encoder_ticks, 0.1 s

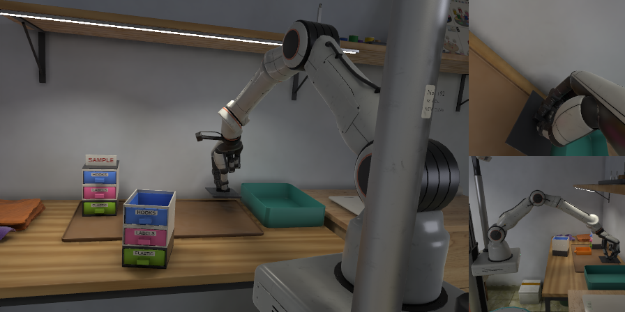R joints 0 46 75 -36 29 22, 845 -30 91, -2 -13 -99, 99 -16 0, 8, tips 21 49 176, 33 78 178, 9 78 178, -14 58 83, -30 58 75. Torso joints 507. Base. Camera -335 474 421, 90 -41 -17, -40 -91 7
2044,2572,2906,1636,2377,2299,8,21,49,176,33,78,178,9,78,178,-14,58,83,-30,58,75,507,0,0,2048

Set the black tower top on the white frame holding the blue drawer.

2043,2566,2912,1634,2377,2302,0,25,77,166,31,65,173,8,64,171,-14,59,80,-30,59,73,507,0,0,2048
